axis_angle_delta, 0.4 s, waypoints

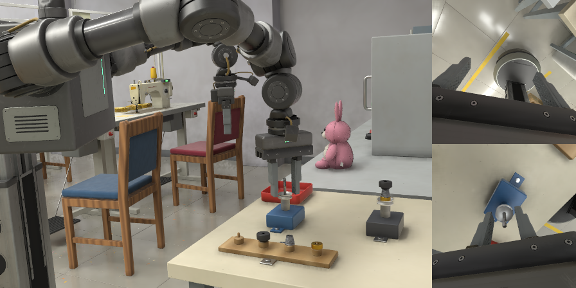R 567 -165 75, 0 0 -100, -95 -31 0, 37. L 445 259 155, 0 0 -100, 0 -100 0, 110. Camera 468 -1157 351, -4 98 -17, 100 3 -5

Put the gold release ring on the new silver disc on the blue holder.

right position: -0.1 0.0 3.8
left rotation: 0.15 -0.08 0.99 0.1
